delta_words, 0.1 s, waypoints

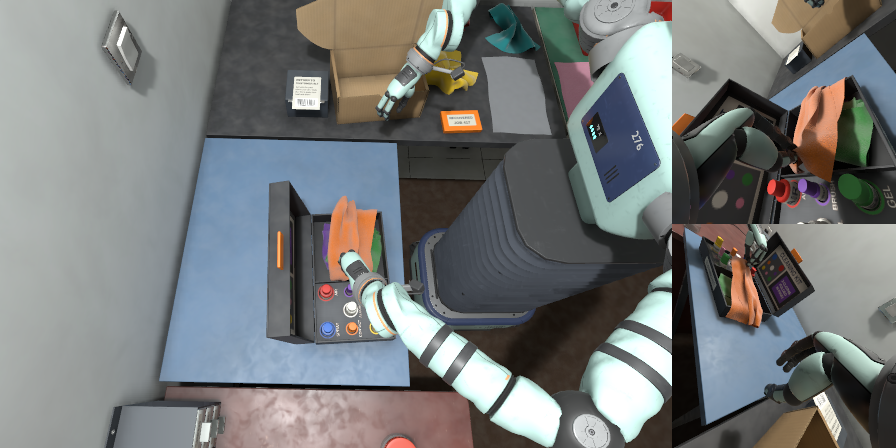R 151 709 594, -7 100 -5, -81 -9 -58, 29, tips 13 19 104, 18 60 105, 3 60 105. L 44 762 214, -9 98 15, 54 17 -82, 0, tips 11 -31 104, 18 -40 105, 4 -34 103. Base. Camera 870, 2 92 39, 100 -2 0

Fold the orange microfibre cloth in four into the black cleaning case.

R left 3 down 2 near 5 open 5t500497500i500503500m500503500 L right 0 open 1t504476489i497516492m500504498 B499500500
